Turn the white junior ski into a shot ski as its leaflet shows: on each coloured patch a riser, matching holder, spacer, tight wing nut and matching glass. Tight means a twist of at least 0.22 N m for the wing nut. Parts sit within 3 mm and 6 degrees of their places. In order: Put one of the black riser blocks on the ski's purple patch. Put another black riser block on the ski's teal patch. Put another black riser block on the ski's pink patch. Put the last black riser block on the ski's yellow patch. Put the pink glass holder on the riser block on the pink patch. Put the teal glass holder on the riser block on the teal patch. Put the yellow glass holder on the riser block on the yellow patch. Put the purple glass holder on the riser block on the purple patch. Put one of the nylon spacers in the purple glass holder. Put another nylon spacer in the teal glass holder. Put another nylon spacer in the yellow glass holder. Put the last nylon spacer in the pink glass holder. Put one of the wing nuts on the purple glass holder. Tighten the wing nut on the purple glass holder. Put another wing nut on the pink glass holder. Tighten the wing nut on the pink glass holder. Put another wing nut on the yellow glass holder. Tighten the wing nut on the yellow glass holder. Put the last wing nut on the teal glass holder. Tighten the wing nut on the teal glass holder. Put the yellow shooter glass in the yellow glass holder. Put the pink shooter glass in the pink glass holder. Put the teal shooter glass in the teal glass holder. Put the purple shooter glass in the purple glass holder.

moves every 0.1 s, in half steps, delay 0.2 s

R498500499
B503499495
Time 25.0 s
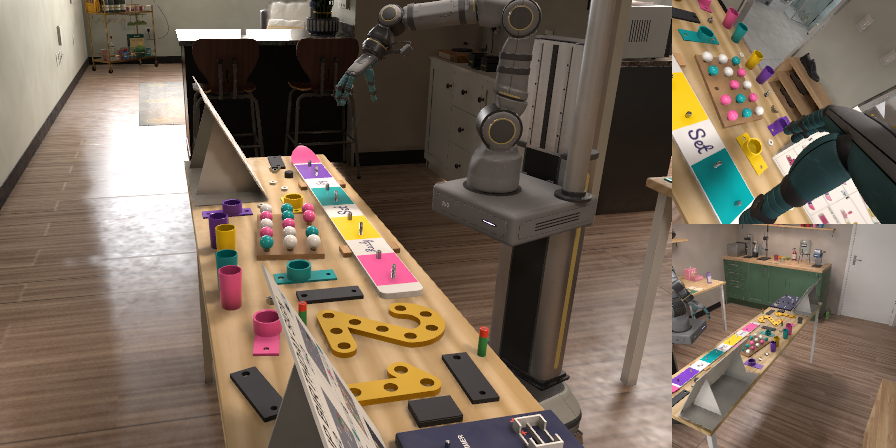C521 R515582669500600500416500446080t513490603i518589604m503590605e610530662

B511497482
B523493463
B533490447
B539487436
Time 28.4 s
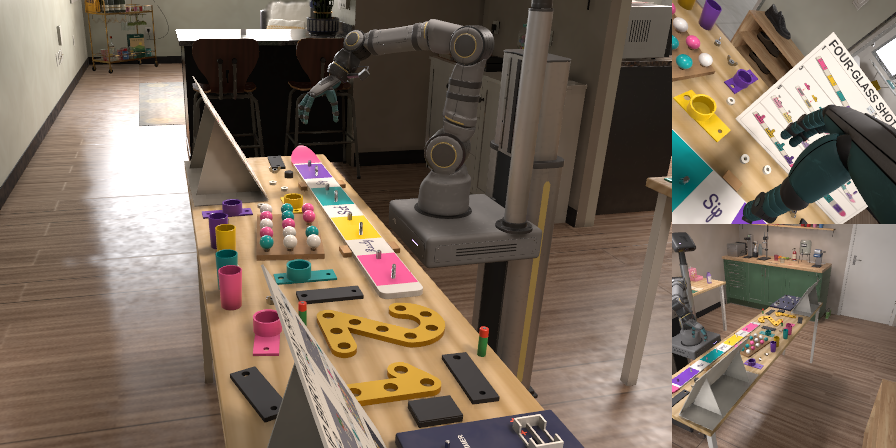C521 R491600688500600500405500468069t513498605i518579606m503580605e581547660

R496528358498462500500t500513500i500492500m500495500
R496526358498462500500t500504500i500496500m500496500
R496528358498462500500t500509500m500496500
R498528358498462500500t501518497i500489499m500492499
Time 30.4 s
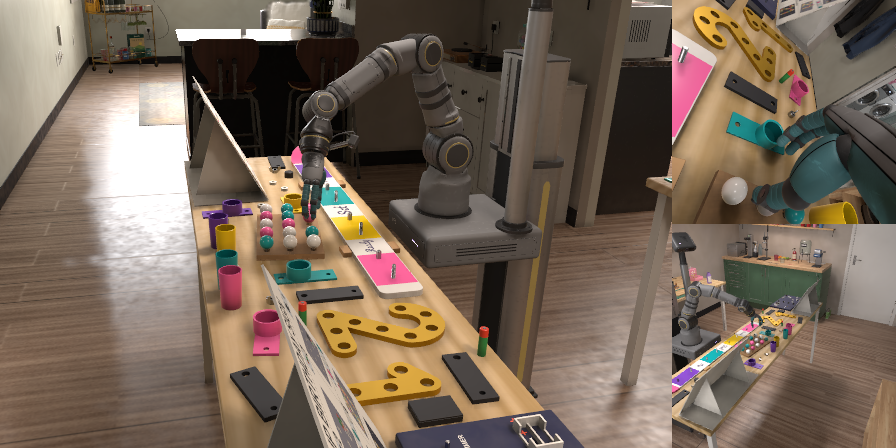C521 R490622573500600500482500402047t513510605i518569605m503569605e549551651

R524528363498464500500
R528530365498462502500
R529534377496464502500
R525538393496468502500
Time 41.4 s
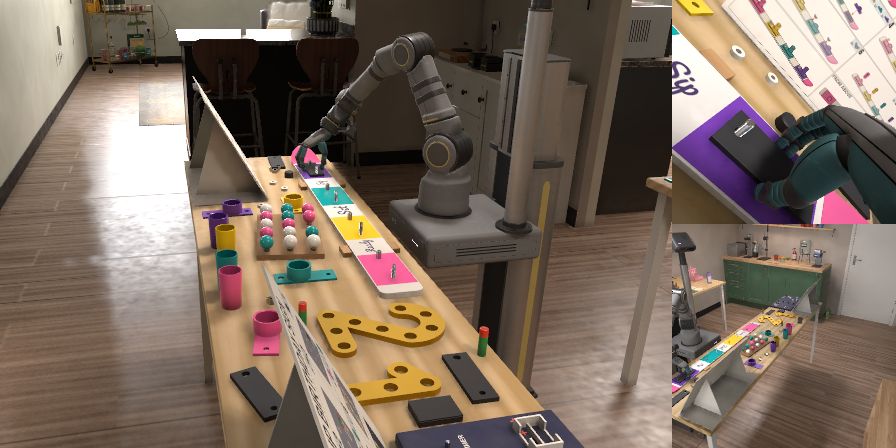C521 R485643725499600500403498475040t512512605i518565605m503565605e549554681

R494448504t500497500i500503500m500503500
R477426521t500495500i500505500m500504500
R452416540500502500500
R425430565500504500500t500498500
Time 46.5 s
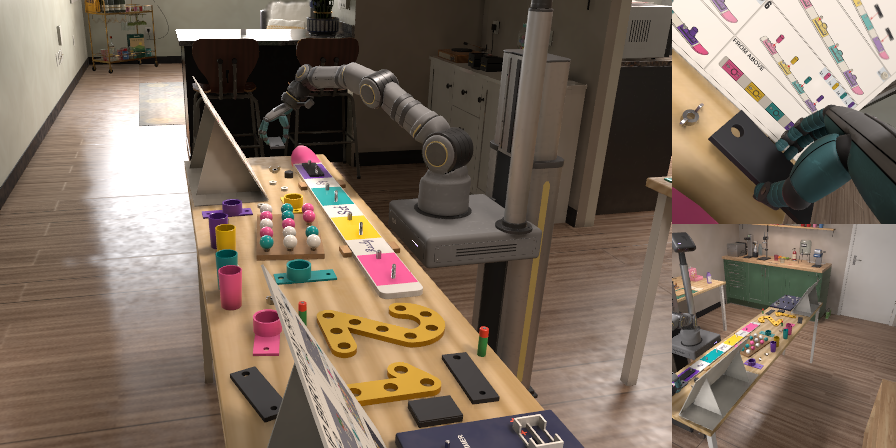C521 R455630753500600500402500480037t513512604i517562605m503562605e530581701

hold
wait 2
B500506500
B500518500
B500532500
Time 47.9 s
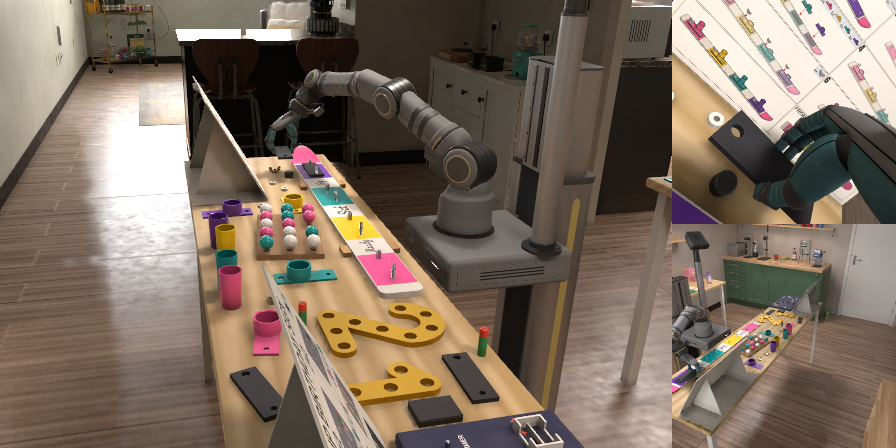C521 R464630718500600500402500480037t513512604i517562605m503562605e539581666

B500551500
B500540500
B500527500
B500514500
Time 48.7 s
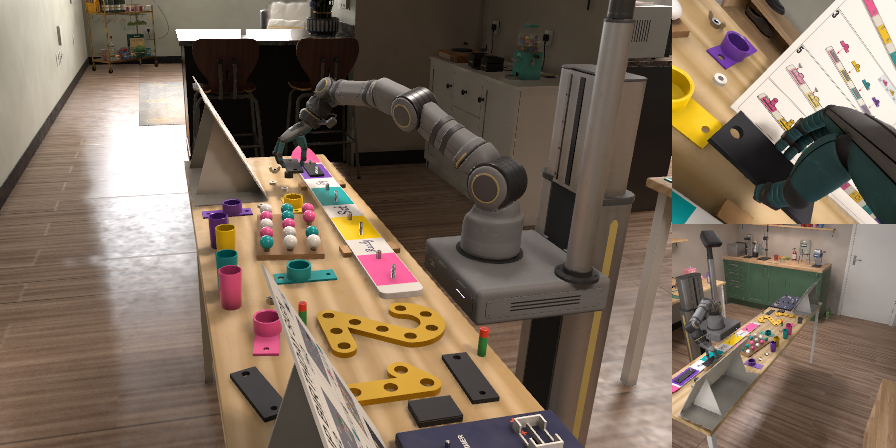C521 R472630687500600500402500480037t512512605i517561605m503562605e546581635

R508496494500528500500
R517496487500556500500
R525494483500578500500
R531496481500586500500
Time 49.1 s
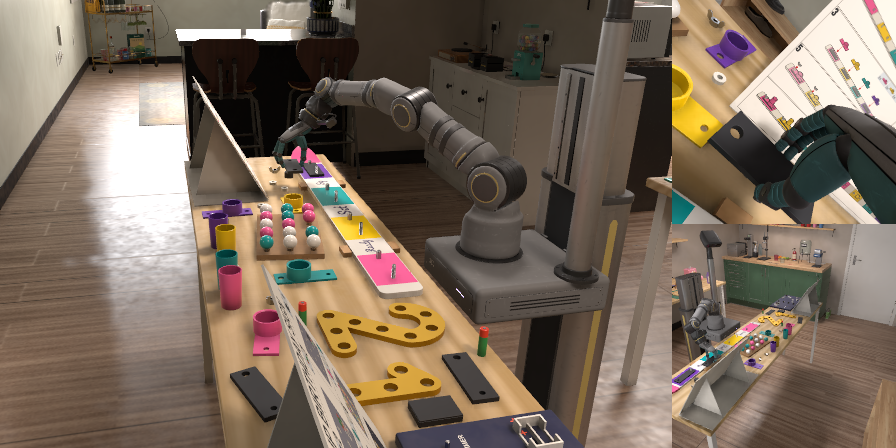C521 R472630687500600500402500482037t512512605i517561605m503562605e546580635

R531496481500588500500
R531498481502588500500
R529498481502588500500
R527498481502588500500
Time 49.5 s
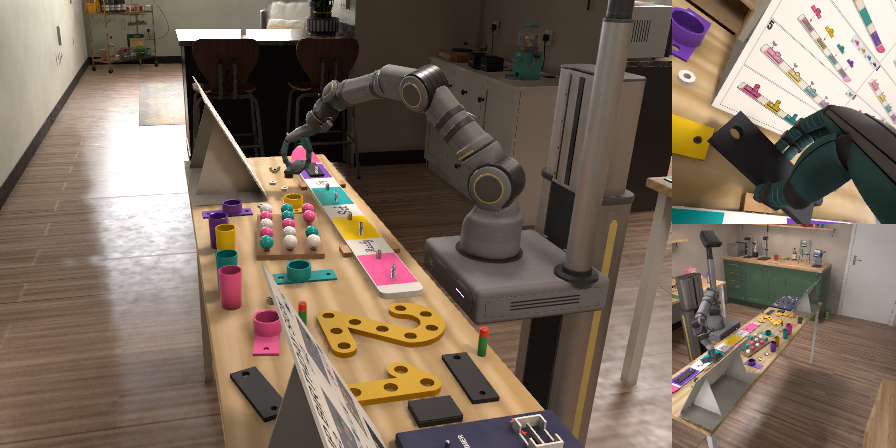C521 R476629685500600499404500527037t512512605i517561605m503562605e550565621

R527498481500588500500
R527498481500588500500e461514402
R527498481502588500500
R525496481502588498500
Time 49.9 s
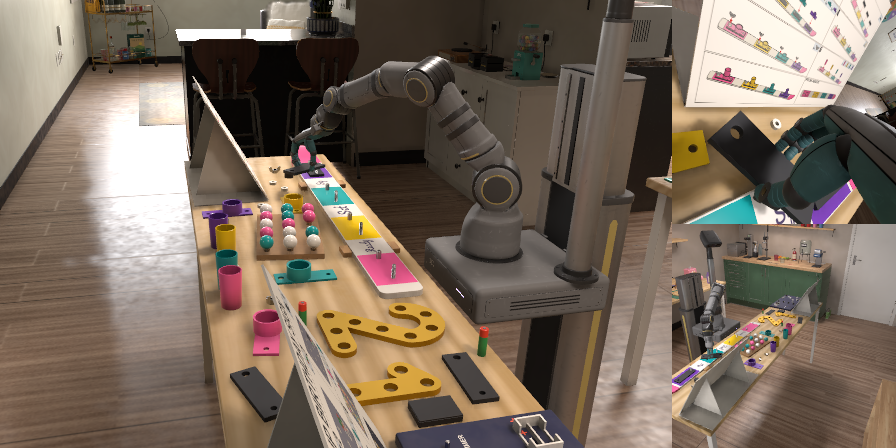C521 R481630681499600500428500570037t512512605i517561605m503562605e549560607

R525496481504588498500
R525496481502588498500
R527496481502588498500
R527498481502588498500
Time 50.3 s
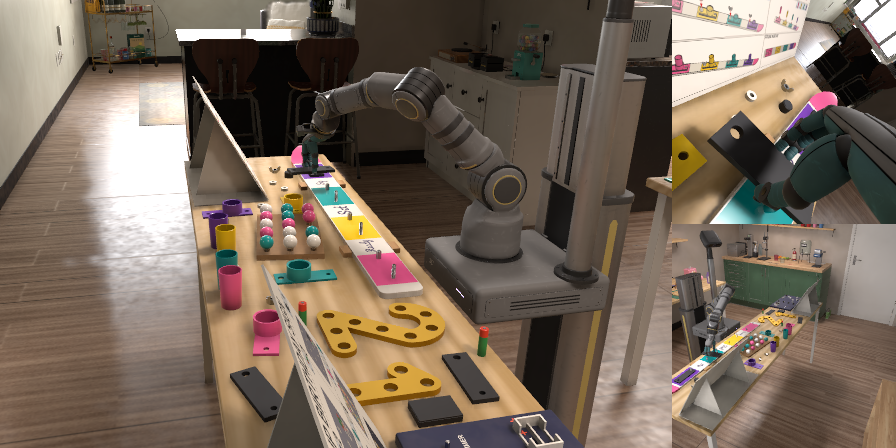C521 R486630678499600500470500595037t512512605i517561605m503562605e541566592

R527500481502588498500
R527502481502590498500
R527502481500590496500
R527504481500588496500
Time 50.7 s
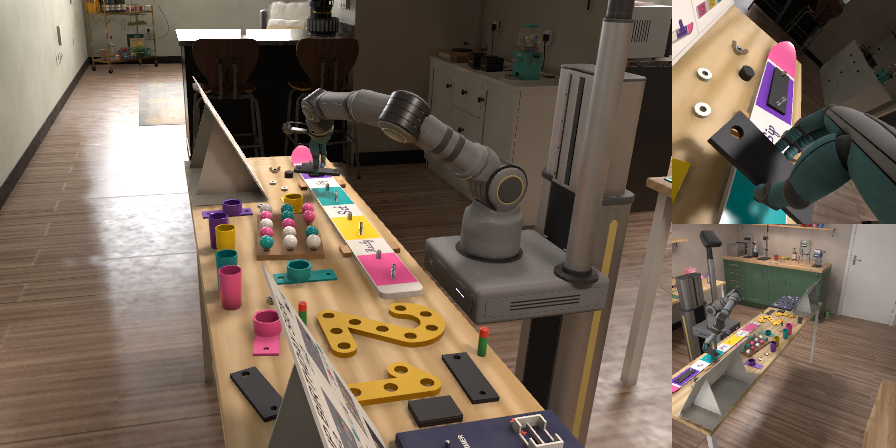C521 R490629676499600501519499598037t512512605i517561605m503562605e534576585

R527506481500588498500
R527506481500588498500
R527508483500588498500
R525514485498586498500
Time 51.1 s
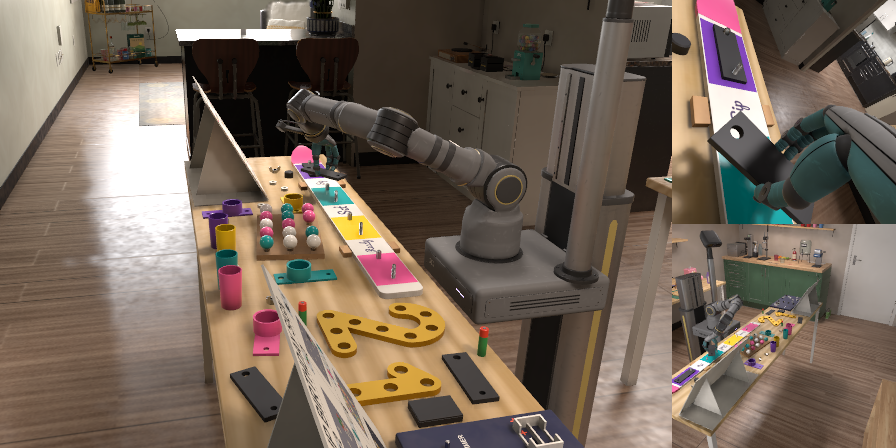C521 R495630672500600501563499577037t512512605i517561605m503562605e529584588

R519522487498574498500e487538557
R514528491498558498500
R506524494498534498500
hold
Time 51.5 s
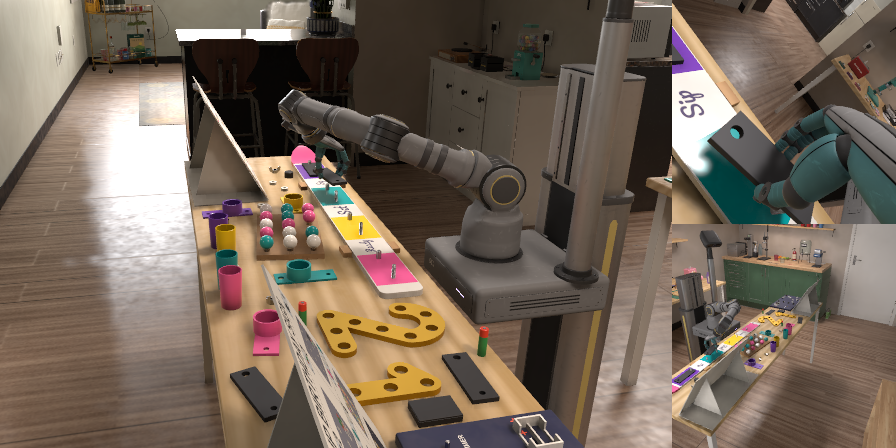C521 R499632670501600502592499539037t512512605i517561605m503562605e527589597

hold
R500500500
hold
hold
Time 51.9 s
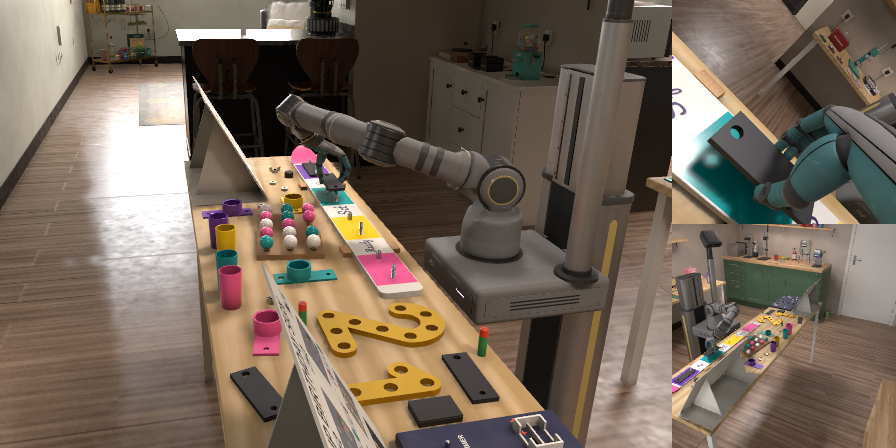C521 R500635669502600501597498525037t512512605i517561605m503562605e526593601

R502502502498502500500
R502504504496502500500
R502508504
R502512502
R502516500
R500518498
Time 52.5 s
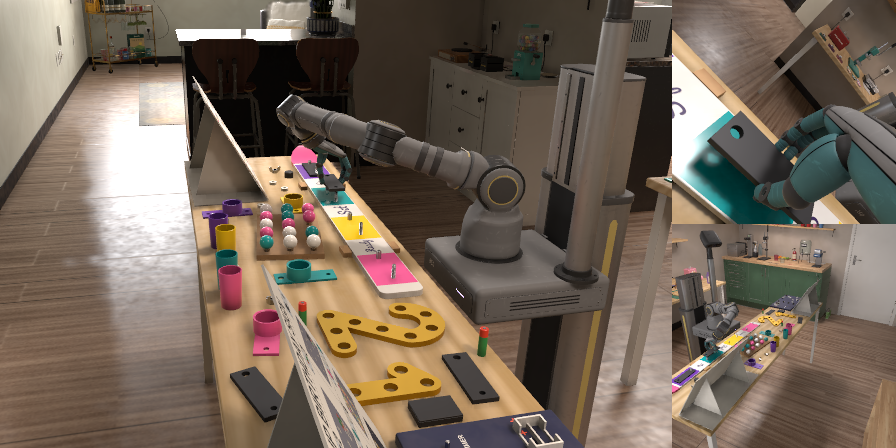C521 R500635670502600499597499524037t512512605i517561605m503562605e526593602

R500520500
R500522500
R500524500
R500524500
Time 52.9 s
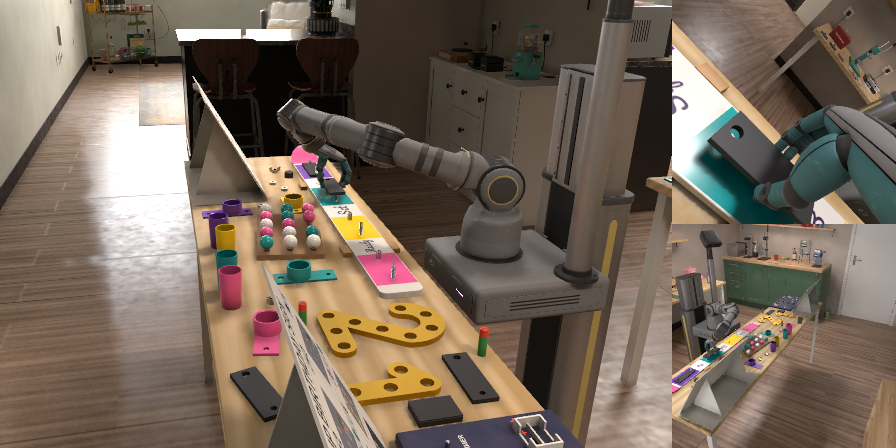C521 R500638669502600499597499524037t512512605i517561605m503562605e525594602

R500520500
R500516500
R500510500
hold
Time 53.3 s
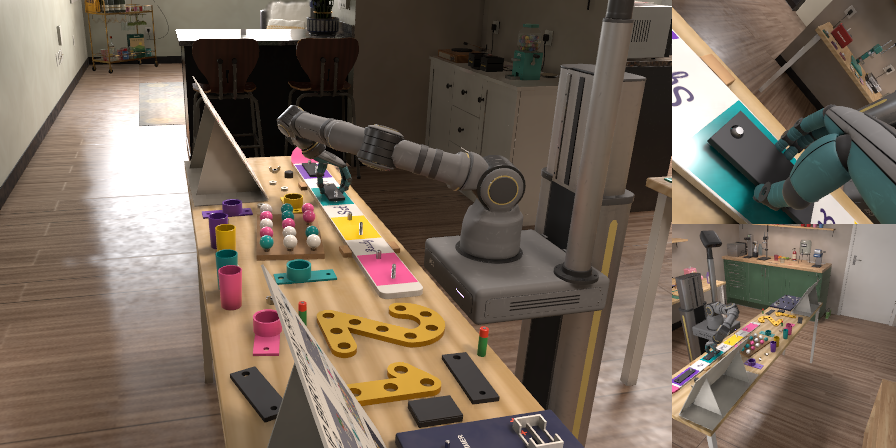C521 R500642670502600499597499524037t512512605i517561605m503562605e525595601

hold
Rt501512499i500493499m500496499
R500500500500498498500t500504500i500498500m500498500
Rt500499500i500501500m500501500
R498498500500496500500t500499500i500501500m500501500
Rt500498500i500502500m500502500
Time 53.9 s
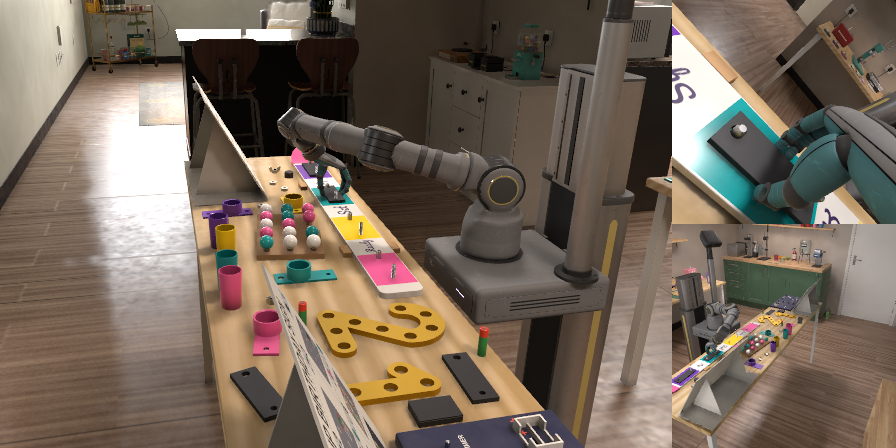C521 R500643670502600499597499524037t512511605i517562606m503562606e525595601

R500492498500498500500t500498500i500502500m500503500
R500472498500496500500t500496500i500504500m500504500
R500452496500492500500t500497500i500505500m500505500
R500454498t500501500e510466498
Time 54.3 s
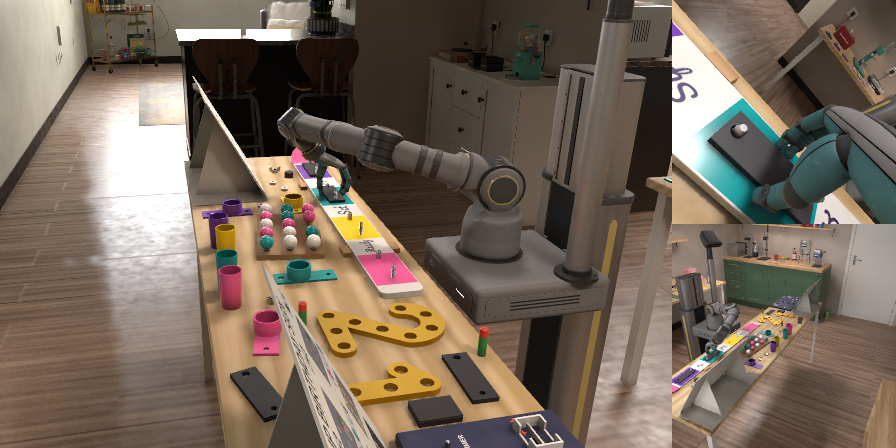C521 R500643670502600499597499526042t512509605i517564606m503564606e525595601

Re514458505
Rt501503500e519452515
R500496500e521452521
Re523454523
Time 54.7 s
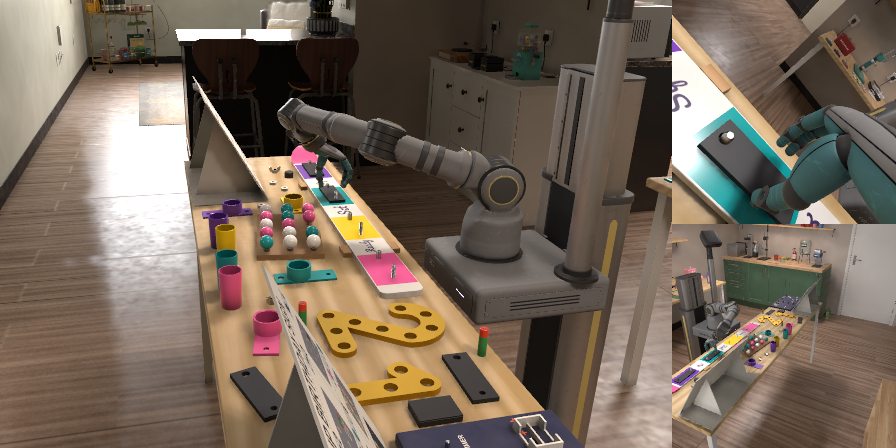C521 R500637669502600499596499529048t512508605i518568606m503569606e526591600

R500496498500498500500e523456523
R501476474500486500500e534436492
R505450442500468500500e546416450
R510442401502452500500e564402409
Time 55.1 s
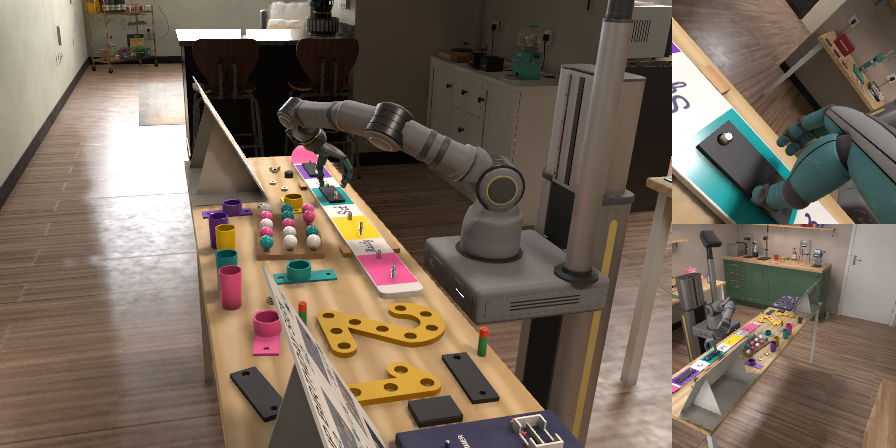C521 R500636669502600499596499529046t513510605i518569606m503569606e530583604

R512450375502444500500
R516472359500440498500
R515486353500440498500
R515496351500440498500
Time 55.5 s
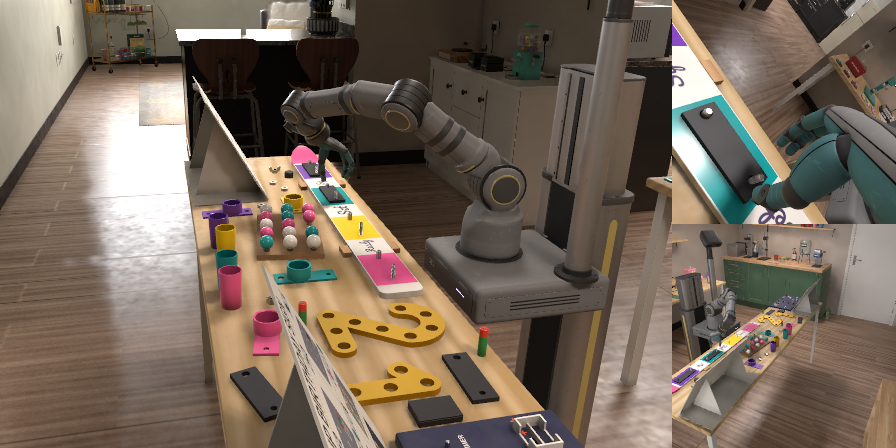C521 R501629657501600500587499549046t513510605i518569606m503569606e539569593

R515498351500440498500
R517500353498440498500
R517500353498440498500
R519500353498440500500
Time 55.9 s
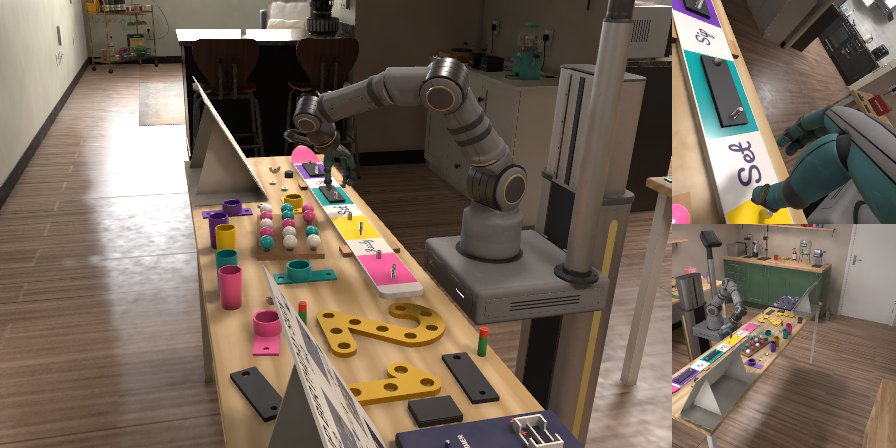C521 R503627633502600501566498575046t513510605i518569606m503569606e556557580

R519500353500440500500
R521500353500440500500
R523500353500442498500
R525500355498442498500
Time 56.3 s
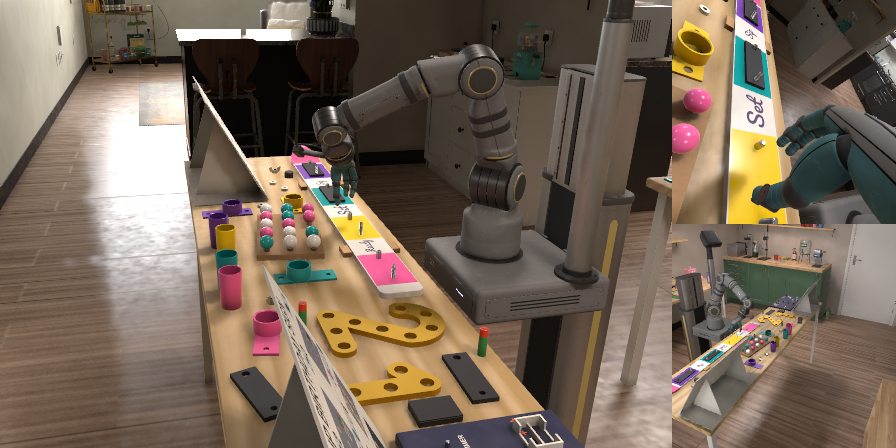C521 R506627609501600502536498593046t513510605i518569606m503569606e571550581

R529500355498442498500
R532500356498440500500
R534500356500440500500
R536500356500440500500
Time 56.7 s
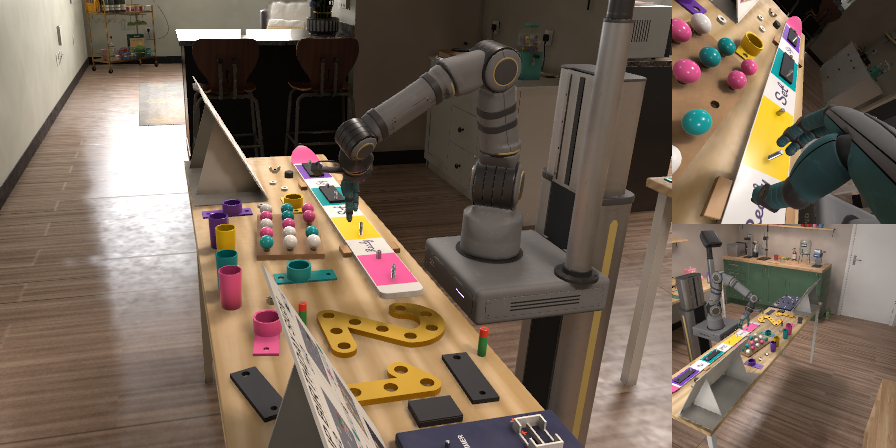C521 R510627585501600502504498600046t513510605i518569606m503569606e577548584

R538500356500440500500
R542500358498440498500
R544500360498440498500
R546500360498440498500
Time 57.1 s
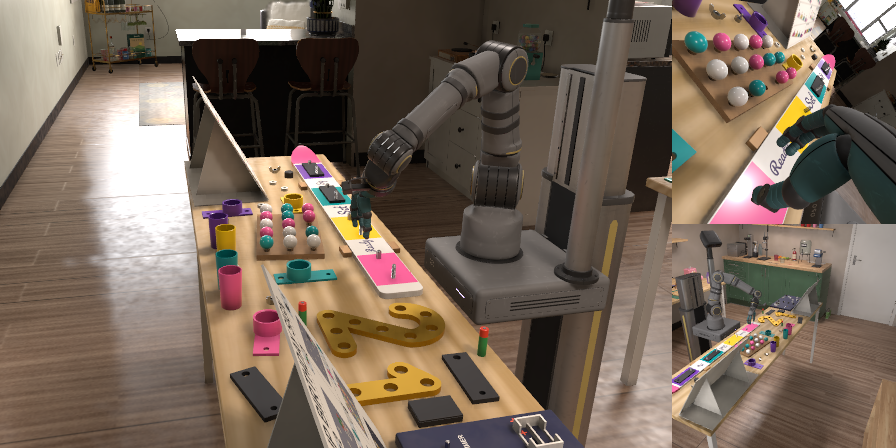C521 R515627561500600503470497595046t513510605i518569606m503569606e580548582

R548500362498440500500
R550500362498440500500
R554498363498440500500
R556500363498440500500
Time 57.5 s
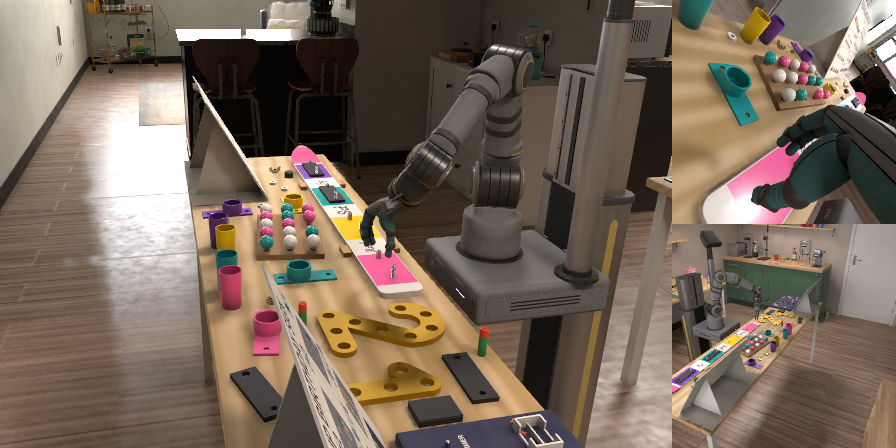C521 R522627538500600502440498580046t513510605i518569606m503569606e582549576

R558498365498440500500
R560500367498440500500e522520453
R560500367498440500500
R562500367498440500500
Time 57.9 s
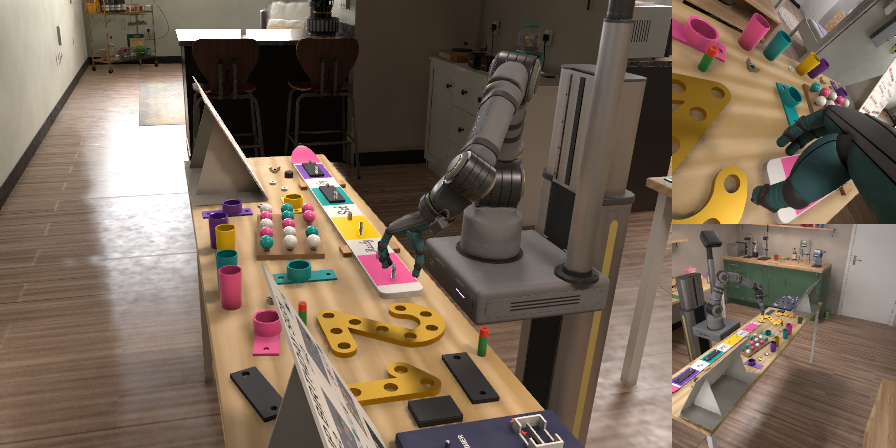C521 R531627515499600502417498555046t513510605i518569606m503569606e584552569

R560500367498440500500
R560502367498440500500
R560508369498440500500
R554518377498442500500
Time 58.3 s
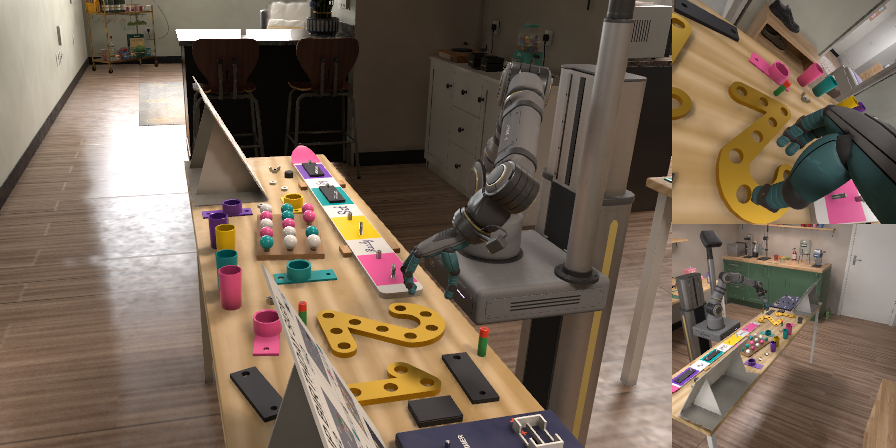C521 R541627493498600501403498525046t513510605i518569606m503569606e587556561

R549530392498448500500
R534540418498458498500
R522546449498468498500
R507538476498480498500
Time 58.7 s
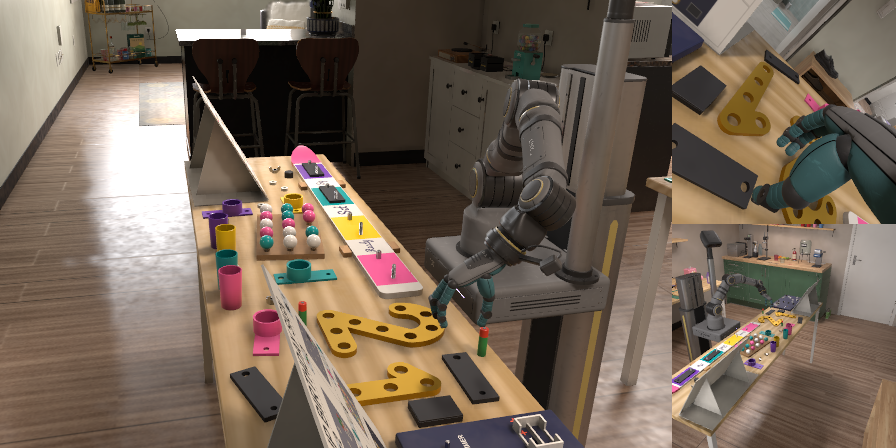C521 R550629472498600501400498492046t513510605i518569606m503569606e589562552

R502522492498490500500
hold
hold
hold
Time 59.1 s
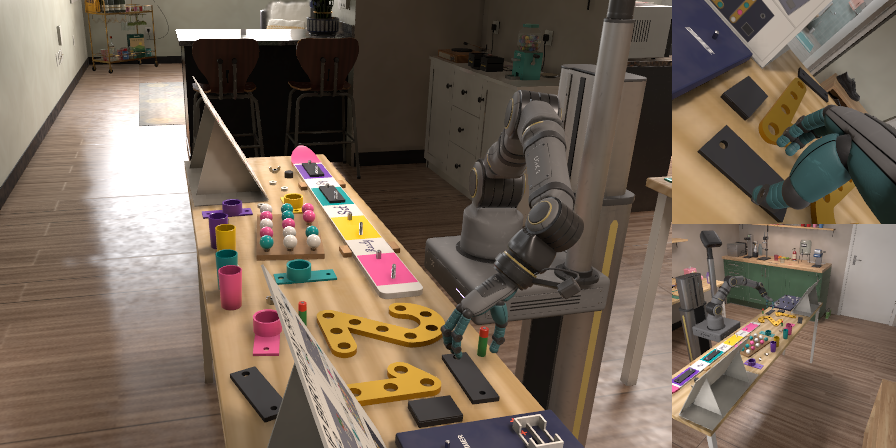C521 R553636466498600500403499478046t513510605i518569606m503569606e589566549

hold
hold
R496498502
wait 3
R496514502
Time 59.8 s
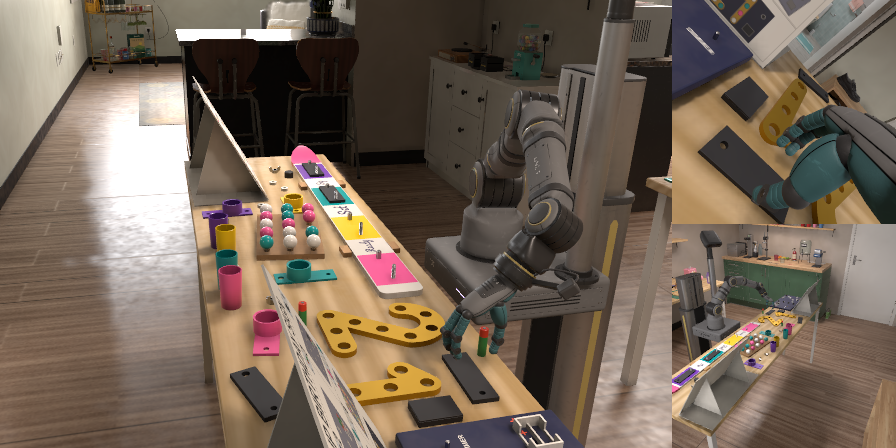C521 R553636466498600500403498478046t513510605i518569606m503569606e589565549

R494530502
R494544502
R496548502
R498542502
R498532502t500502500i500497500m501497500
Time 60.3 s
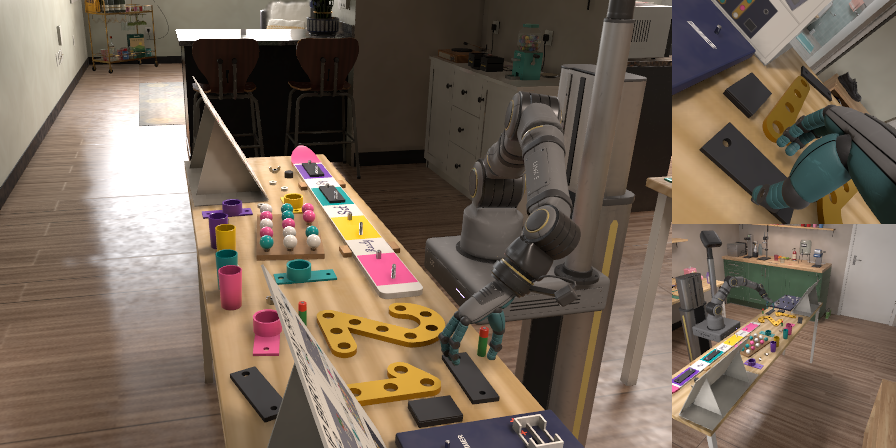C521 R552640466498600500403498478046t513510605i518569606m503569606e589566548

R498520502t500505500i500495500m501494500
R498512502
Rt500504500i500495500m500494500
Rt500501500i500499500m500499500
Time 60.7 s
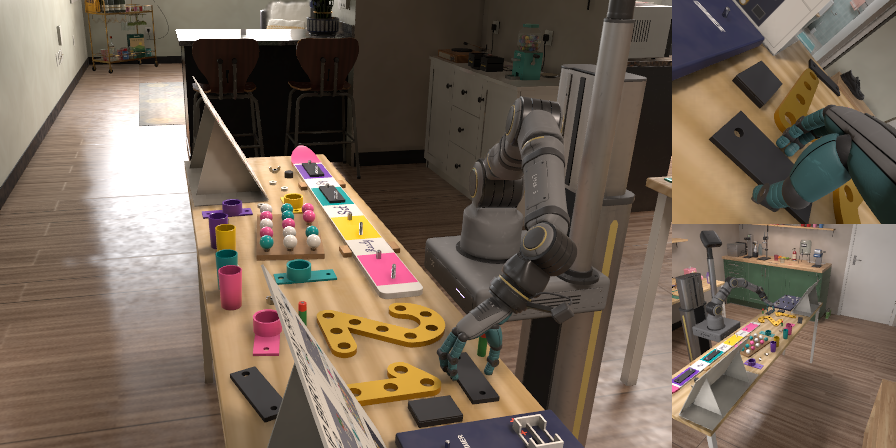C521 R552646466498600500403498478042t513511605i517567606m504567606e589568546

Rt500507499i500496499m500498499
Rt501513498i500492499m500496499
Rt501516497i500490498m500495498
hold
R498490502t501516497i500489498m500493498
R498472502
R498450502
R498430502500500498500
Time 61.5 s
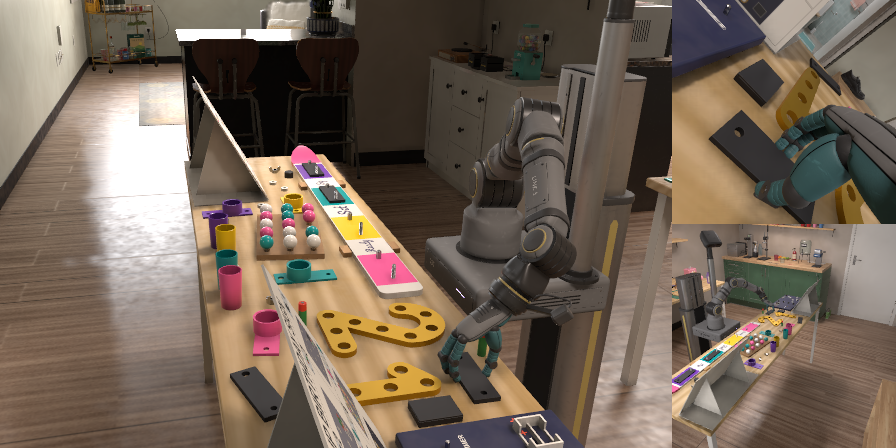C521 R552646466498600500403498478037t513514605i518563605m504564605e589568546

R498422500
R498424500502500496500
R498442502
R498464502
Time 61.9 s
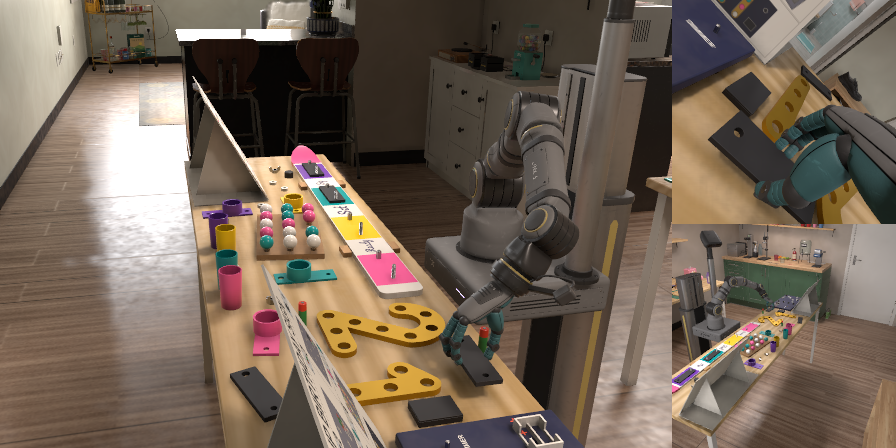C521 R552637466499600500403499478037t513514605i518563605m504564605e588565549

hold
hold
hold
hold
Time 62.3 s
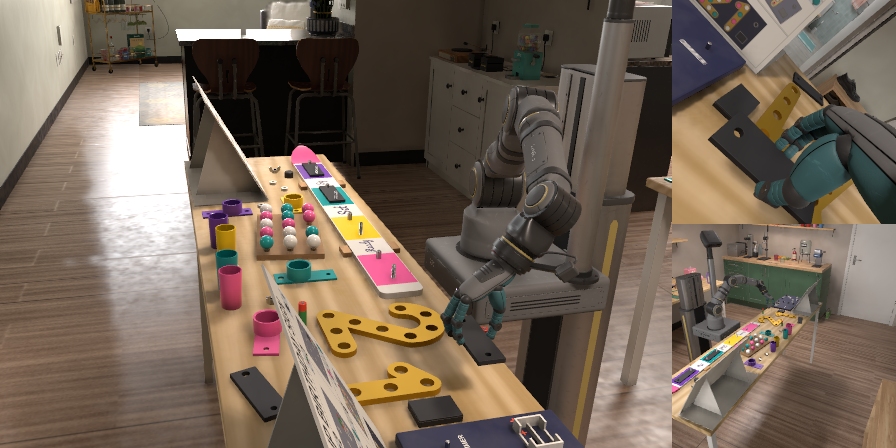C521 R552630466500600500403500478037t513514605i518563605m504564605e588564550

B500503500
B500510500
R500500500 B500520500
B500531501
B500542501
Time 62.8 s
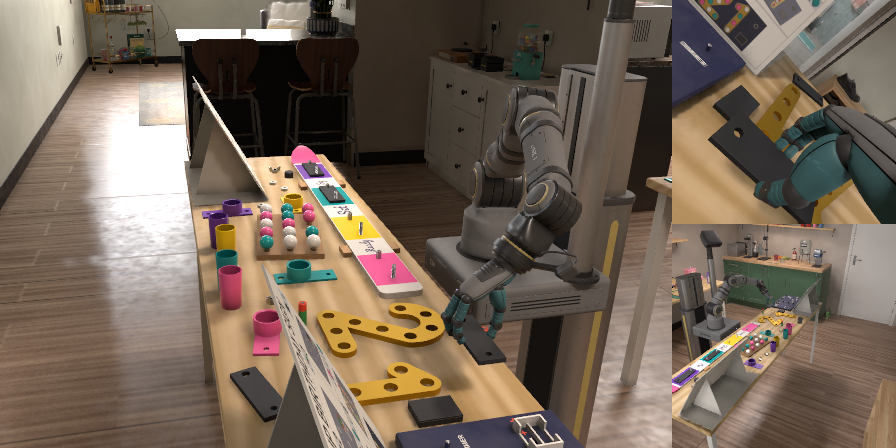C521 R552629465500600500403500478037t513514605i518563605m504564605e588564549

B500552501
B499560500
B499566501
B500570501
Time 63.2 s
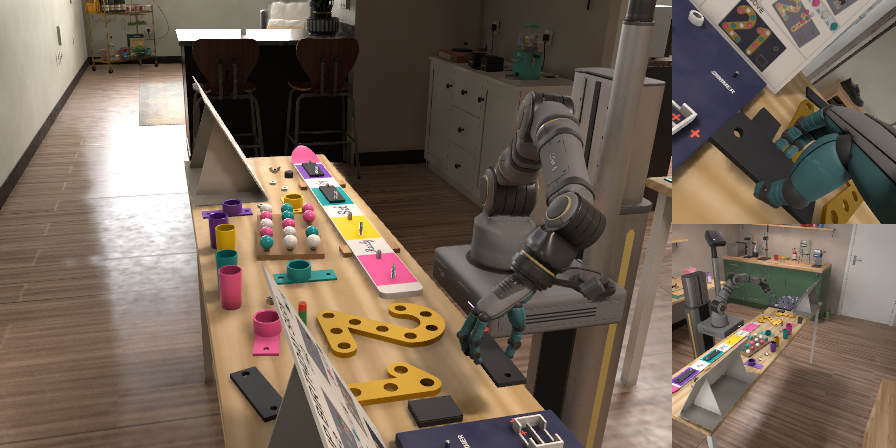C521 R557630450500600500403500477037t513514605i518563605m504564605e592564534

B500573501
B500574501
B499573501
B500570501
